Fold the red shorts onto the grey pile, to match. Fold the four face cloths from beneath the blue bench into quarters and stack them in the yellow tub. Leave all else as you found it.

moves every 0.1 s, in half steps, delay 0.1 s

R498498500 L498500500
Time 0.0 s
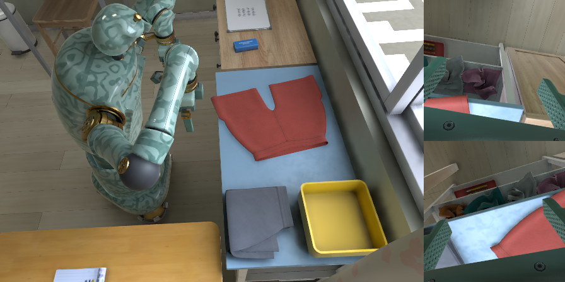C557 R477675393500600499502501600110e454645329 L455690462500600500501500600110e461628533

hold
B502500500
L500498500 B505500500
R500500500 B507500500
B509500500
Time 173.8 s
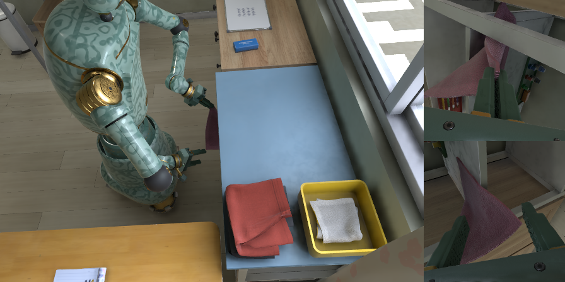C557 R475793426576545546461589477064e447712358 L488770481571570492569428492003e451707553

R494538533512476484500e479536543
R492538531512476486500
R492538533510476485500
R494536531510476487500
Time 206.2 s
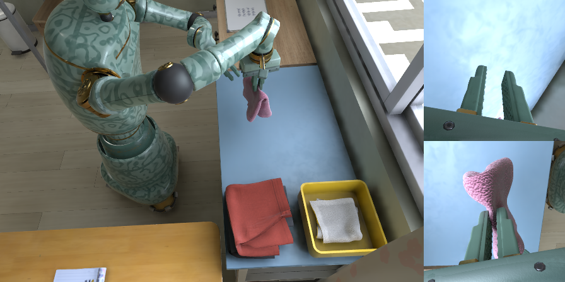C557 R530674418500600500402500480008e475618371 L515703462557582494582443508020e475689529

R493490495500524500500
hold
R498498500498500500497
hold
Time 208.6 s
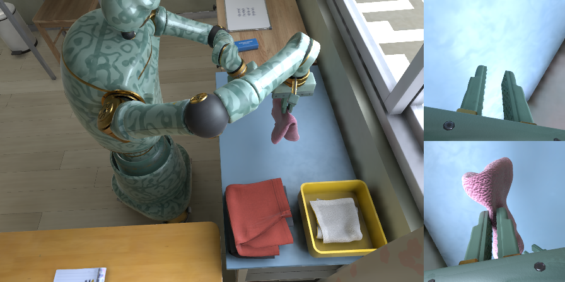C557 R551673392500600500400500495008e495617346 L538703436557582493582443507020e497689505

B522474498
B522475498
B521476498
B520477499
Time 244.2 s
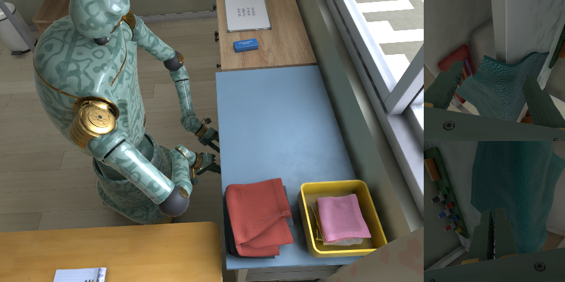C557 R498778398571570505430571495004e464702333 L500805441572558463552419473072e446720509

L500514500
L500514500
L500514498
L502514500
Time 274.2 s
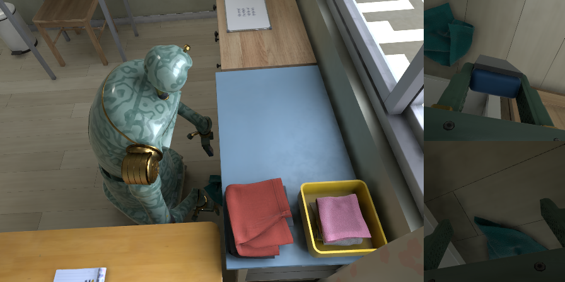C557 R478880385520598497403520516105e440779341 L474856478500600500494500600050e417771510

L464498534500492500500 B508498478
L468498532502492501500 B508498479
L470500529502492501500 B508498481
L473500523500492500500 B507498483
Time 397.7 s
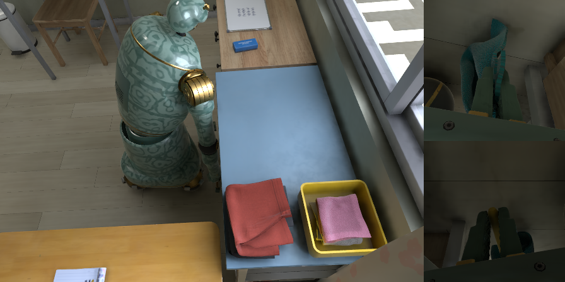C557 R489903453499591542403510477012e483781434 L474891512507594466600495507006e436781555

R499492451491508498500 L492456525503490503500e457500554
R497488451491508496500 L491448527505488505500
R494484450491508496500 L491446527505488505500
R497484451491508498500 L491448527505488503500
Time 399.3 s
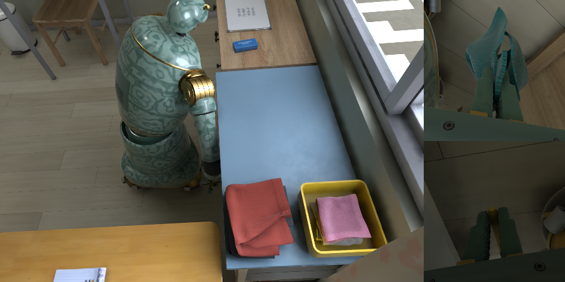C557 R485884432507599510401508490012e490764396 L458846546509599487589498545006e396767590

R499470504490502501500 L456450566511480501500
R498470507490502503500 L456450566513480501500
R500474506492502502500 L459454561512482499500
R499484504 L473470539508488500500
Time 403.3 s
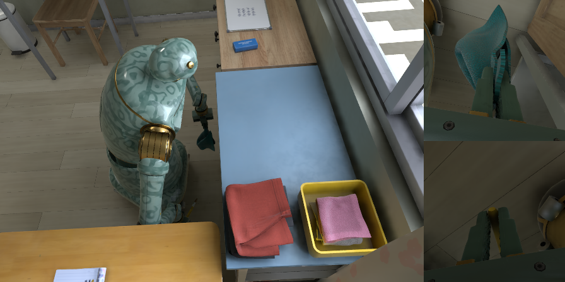C557 R443878369506600500409505541012e431762331 L474835497507599492599494510006e439755562

hold
hold
hold
hold
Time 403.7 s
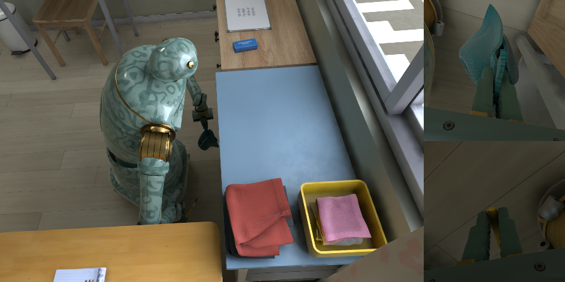C557 R444878369506600500409505541012e431762331 L473835497507599492599494510006e439755562

hold
hold
hold
hold
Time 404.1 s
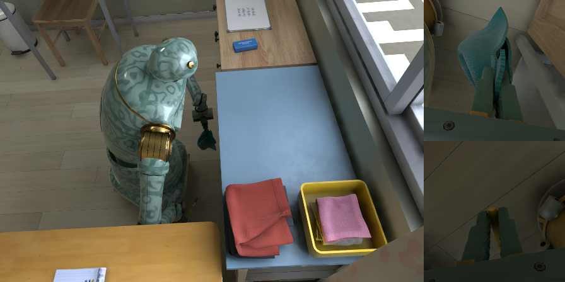C557 R444878369506600500409505541012e431762331 L473835497507599492599494510006e439755562

hold
hold
hold
hold
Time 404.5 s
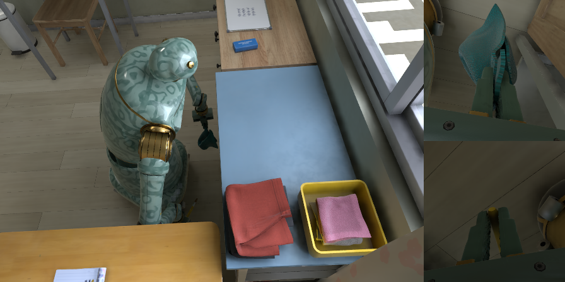C557 R444878369506600500409505541012e431762331 L473835497507599492599494510006e439755562

hold
hold
hold
hold
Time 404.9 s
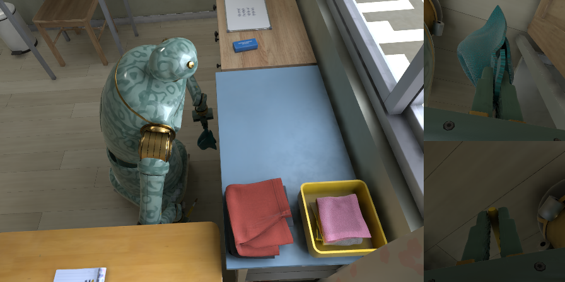C557 R444878369506600500409505541012e431762331 L473835497507599492599494510006e439755562

hold
hold
hold
hold
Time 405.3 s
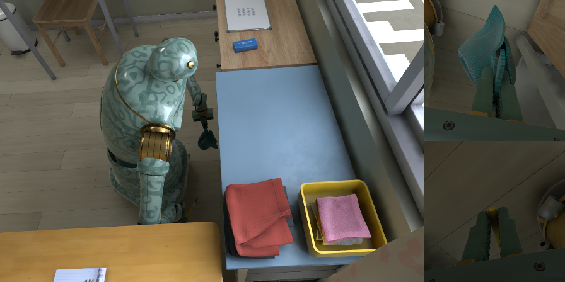C557 R444878369506600500409505541012e431762331 L473835497507599492599494510006e439755562

hold
hold
R514500509501514501500
R531500517501526501500
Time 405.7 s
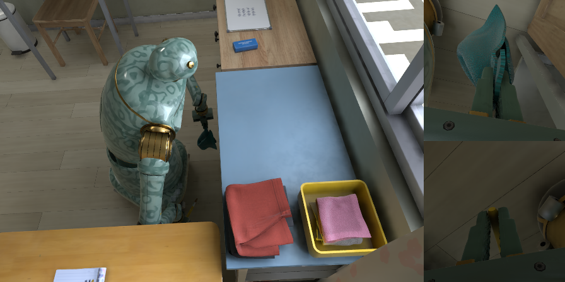C557 R444878369506600500409505541012e431762331 L473835497507599492599494510006e439755562

R542498523501532501500
R542496523503532500500
R542496523503534500500
R540498520503534500500
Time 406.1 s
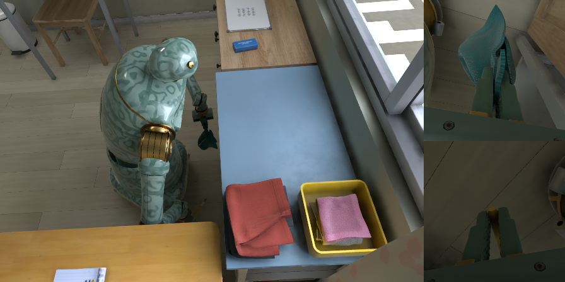C557 R451877373505600501419503559012e433764333 L473835497507599492599494510006e439755562

R530496513503532500500
R521496507501532499500
R516494504503534497500
R514494503503534497500
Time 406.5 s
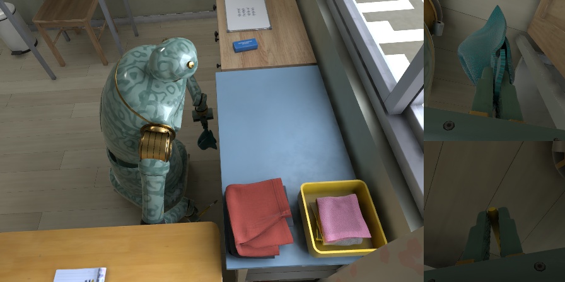C557 R458877375505600501435502576012e433765335 L474835497507599492599494510006e439755562

R514494503504534499500
R514494506504534499500
R514494506503534497500
R516494504503532497500
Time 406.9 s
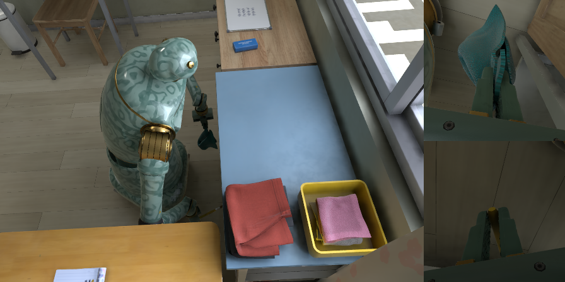C557 R461876376506600503456500590012e430766336 L473835497507599492599494510006e439755562

R514496503503532497500e494500503
R516494504506534497500
R516494504506534497500
R516494504504534499500
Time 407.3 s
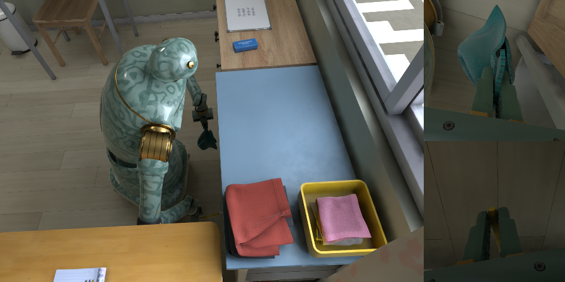C557 R464875377509600504479498598012e429766337 L474835497507599492599494510006e439755562

R514494503503534497500
R516494501503534497500
R518496499503532497500
R521496496503532497500
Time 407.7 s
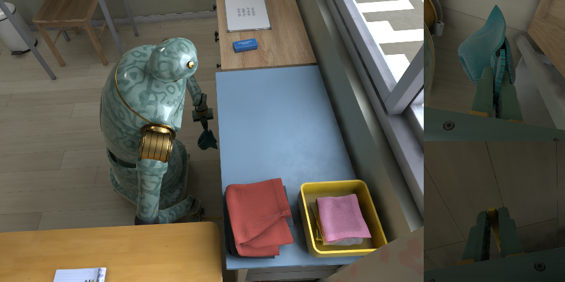C557 R467873377511599504504495600012e426767339 L473835497507599492599494510006e439755562

R523496492501534496500
R523496492501534496500
R523496492501534496500
R524496493501532496500
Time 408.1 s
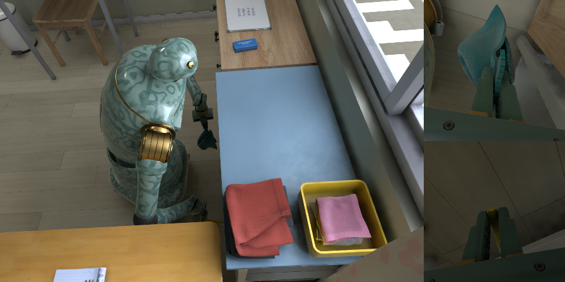C557 R472873376514599503527493596012e424768342 L473835497507599492599494510006e439755562

R524496493503532494500
R524496493503534494500
R523496492501534496500
R523496492501534496500e499508516
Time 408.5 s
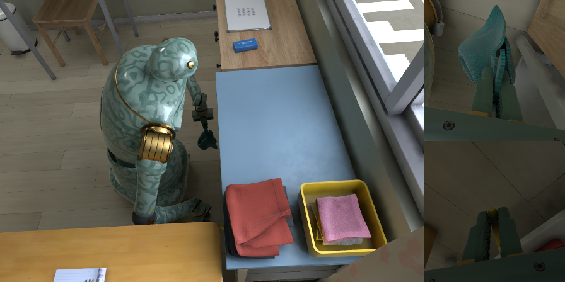C557 R477872374518598501549490586012e422769345 L473835497507599492599494510006e439755562

R524496490501534496500
R525496492501532496500
R524496493501532496500
R524496493503534494500
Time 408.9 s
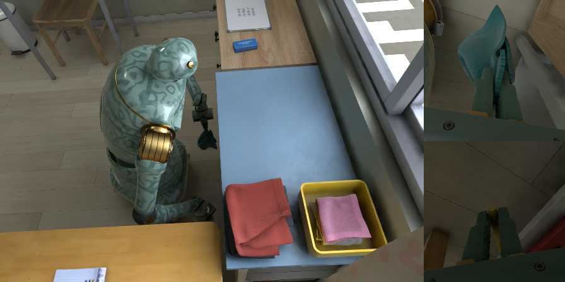C557 R482871372520598498568487572012e421771349 L473835497507599492599494510006e439755562

R528498492501534493500
R534502492501532493500
R540502492501532490500
R540502492501534490500
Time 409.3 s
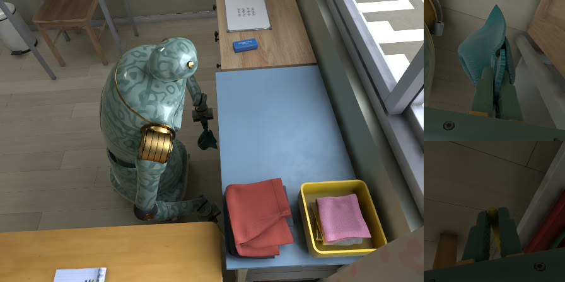C557 R488871370523597495583483553012e421773354 L473835497507599492599494510006e439755562

R538502493501534490500
R538502493500534489500
R538502493500534489500
R537502492501534490500
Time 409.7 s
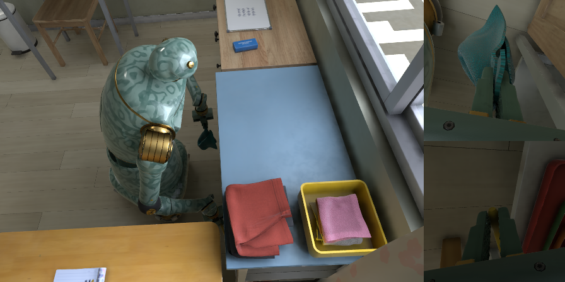C557 R496872368528595490592476531012e424777362 L474835497507599492599494510006e439755562

R538504490501532490500e524512530
R535502493500530492500e525512528
R523500497500520494500
hold
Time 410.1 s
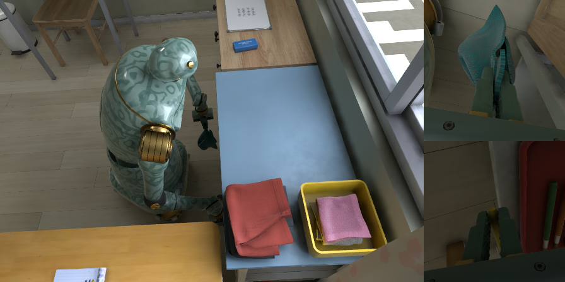C557 R504873366532594484595470509012e428779369 L473835497507599492599494510006e439755562

hold
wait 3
R501498499
R501496499
hold
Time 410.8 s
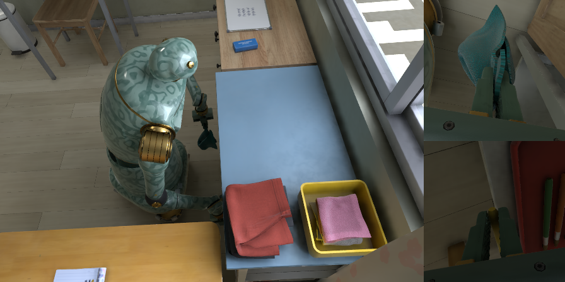C557 R505873366532593483595469506012e429779370 L473835497507599492599494510006e439755562

hold
hold
R521504496501500501500
R544508493504500504500
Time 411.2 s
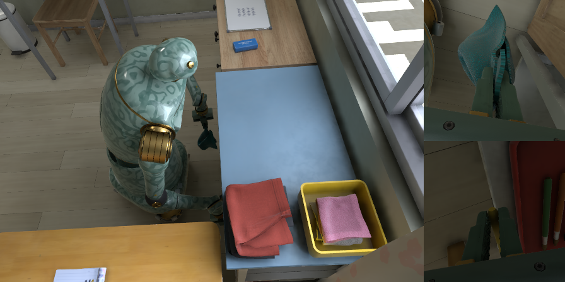C557 R505873366532593483595469506012e429779370 L473835497507599492599494510006e439755562

R558510493504500507500
R557508492503500506500
R555508493503500506500
R551508492504500504500
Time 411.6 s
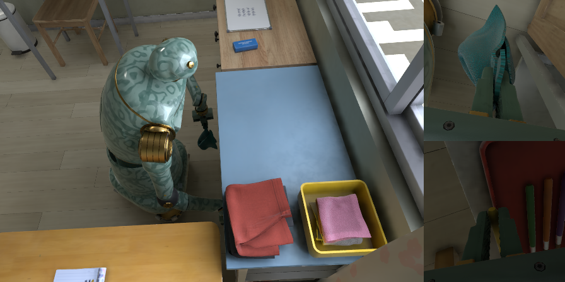C557 R517875364528595485596472505012e441781370 L474835497507599492599494510006e439755562

R533504496503500503500
R513500499
hold
hold
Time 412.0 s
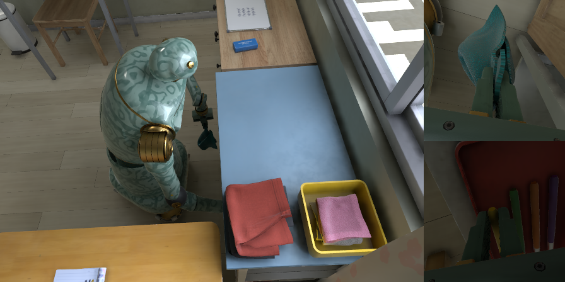C557 R523876364526596487596474504012e450781370 L473835497507599492599494510006e439755562

R501510499499500504500
R506520497497502511500
R507524499497502514500
R507520499499500513500
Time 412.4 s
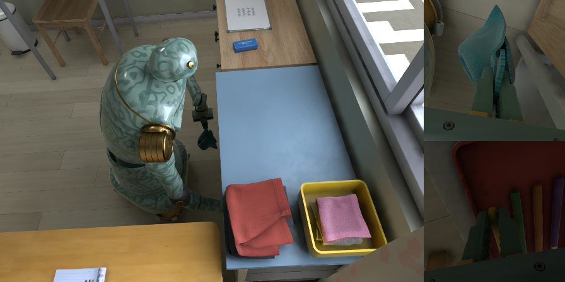C557 R523879363521597486598479504012e454780371 L474835497507599492599494510006e439755562

R503516500499500507500
R501512499
R501510499
R501508499
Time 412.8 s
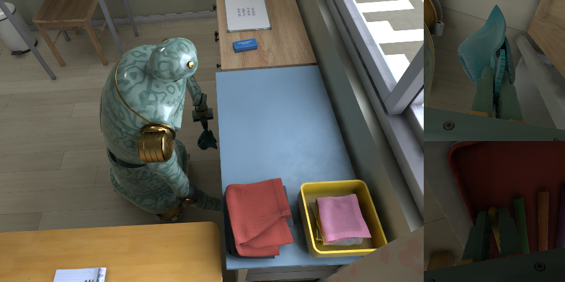C557 R524883363517597485599483504012e462779373 L474835497507599492599494510006e439755562

R500508500
R500508497
R501506499
hold
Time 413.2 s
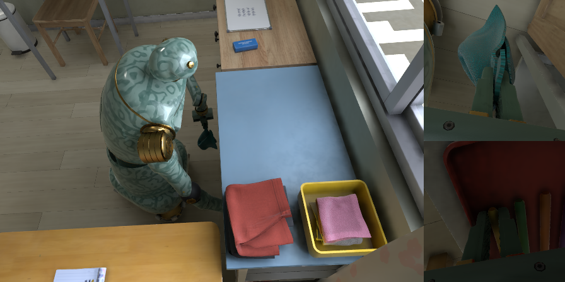C557 R524885363517597485599483504012e465779373 L474835497507599492599494510006e439755562

hold
R499500501500500500510
R499500501500500500509
hold
hold
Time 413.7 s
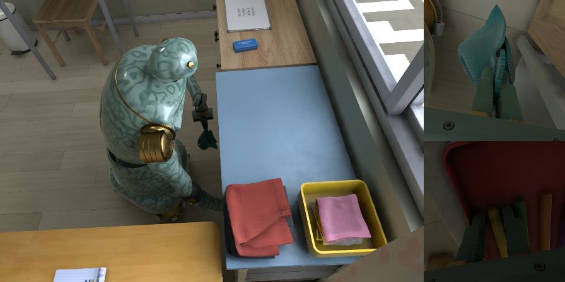C557 R524885363517597485599483504021e465778373 L473835497507599492599494510006e439755562

hold
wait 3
R501492501
R500484503
R499480501
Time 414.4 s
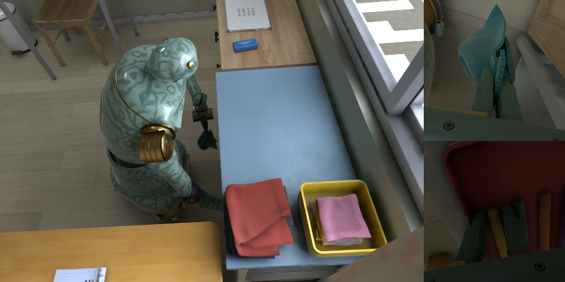C557 R524884363517597485599483504021e465779373 L474835497507599492599494510006e439755562

R497478500
R494478500501500496500e463506486
R492474503503500489500
R490474504503498486500
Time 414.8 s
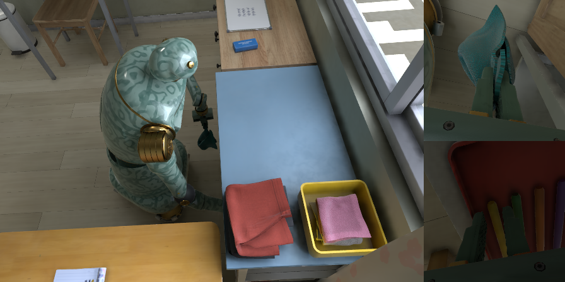C557 R523879363519597485598481504021e458780372 L474835497507599492599494510006e439755562

R491476506501498487500
R496484501
R497494500500500497500
hold
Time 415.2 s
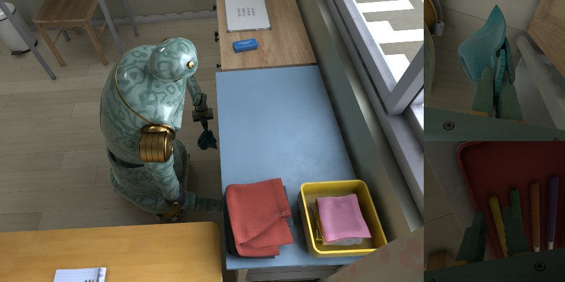C557 R522875364526596486597474504021e449781370 L473835497507599492599494510006e439755562

hold
R476490507500496497500
R450482513500492494500
R435480517499490493500
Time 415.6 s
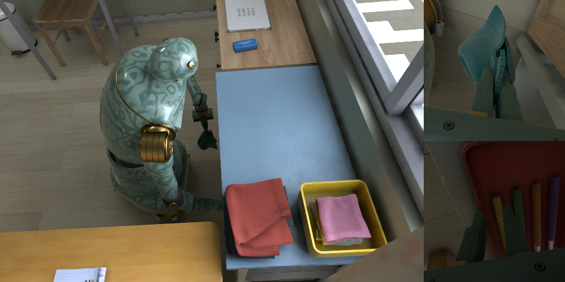C557 R519874365527595487596473506021e446781369 L474835497507599492599494510006e439755562

R436480518499490493500
R436480518497492494500e425488490
R436480515497490494500e429484488
R433478521497482494500e429478486
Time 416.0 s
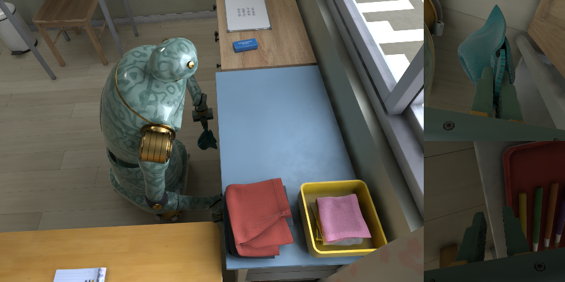C557 R506870369532594487594469513021e429779368 L473835497507599492599494510006e439755562

R431474527497474497500e429472480
R428472529496470499500e434470476
R428472529494468497500e436468476
R426472528494468497500
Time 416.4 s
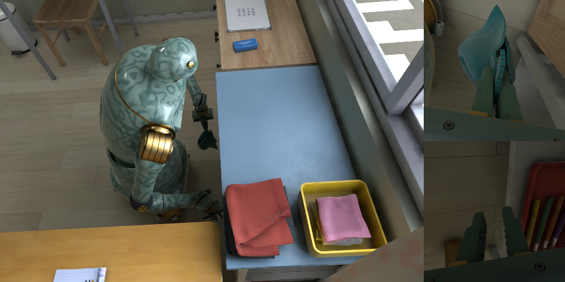C557 R491864374537593491589468531021e415774364 L473835497507599492599494510006e439755562

R431474527496470499500
R458482517497482500500
R484494507
R499500501500498500500
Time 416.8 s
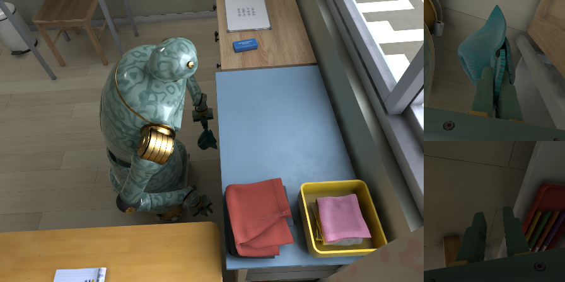C557 R480860379539592494583468546021e404767360 L473835497507599492599494510006e439755562

hold
hold
R503492500e493496513 L500492500e497494500
R503480500e486488528 L503482500e494486497
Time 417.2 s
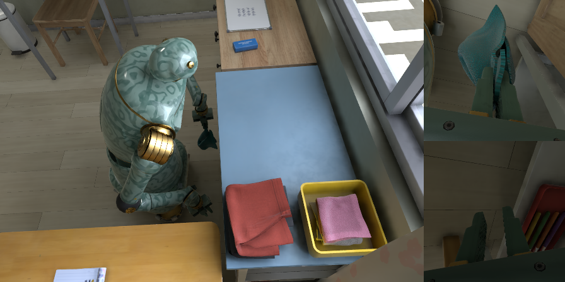C557 R480860379539592495582468547021e404767360 L473835497507599492599494510006e439755562

R504466501500500497500e481478538 L503470500e492474497
R504458501e481470541 L500460500500500497500e492464497
R501450501e481466538 L500450500e490458499
R500442500e480462537 L500440500e492456500
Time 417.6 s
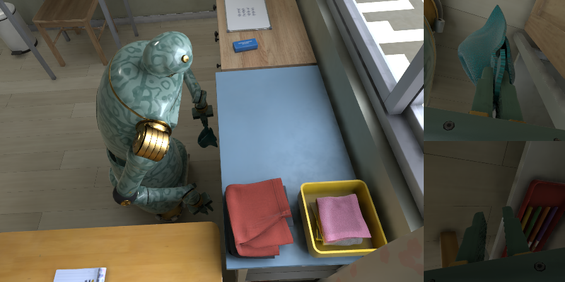C557 R481852379540591495582467547021e401763366 L474828497508599492599493510006e438750561

R500444500e483462531 L500442500e493456501
R500450500e489464525 L500450500e493458499
R500456500e491466523 L500456500e494460497
R501456501e493466521 L500456500e494460497
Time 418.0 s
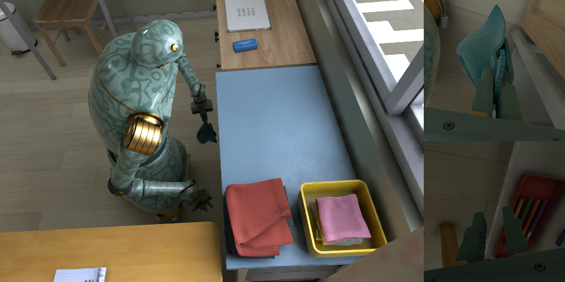C557 R481841378540591494582467547021e397756373 L474816497508599492599493510006e436741561

R500456503e491466520 L500454500e493460499
R499458501e493466518 L499456499e494460497
R499458499e494464517 L499458499e494460497
R500456500e496464518 L500458500e494458497
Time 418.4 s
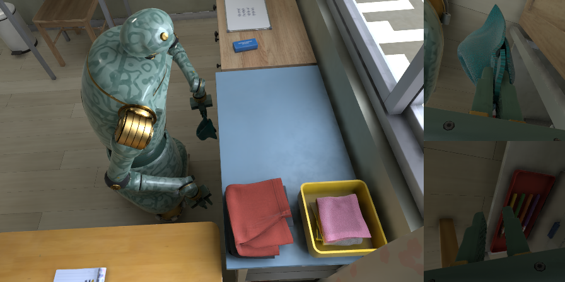C557 R481832378540591494582467547021e396749377 L474807497508599492599493510006e435733561

R499456501e496464518 L499456501500502500500e494458497
R499458501e496464518 L499458499e494458497
R499458501e497464520 L499458499e494458497
R499456501e496462521 L499456499e496458499
